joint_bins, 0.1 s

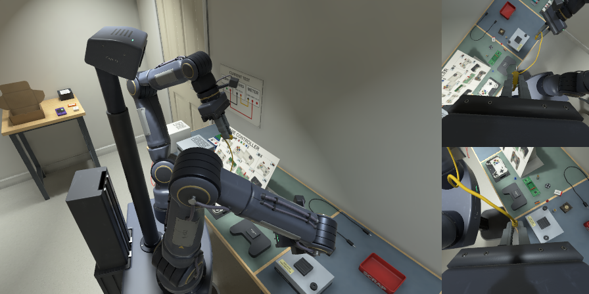R joints -38 14 -58 109 28 72 -114, 378 -198 313, -2 58 -82, 100 -7 -7, 11. L joints -14 -7 42 90 -13 89 15, 266 37 564, 32 -25 -91, -60 -80 1, 11. Torso joints 588. Base. Camera 88 -637 980, 19 81 -56, 97 -24 -2

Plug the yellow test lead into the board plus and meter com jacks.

131 129 130 127 130 129 120 0 128 129 129 126 127 130 128 0 128 128 128 128
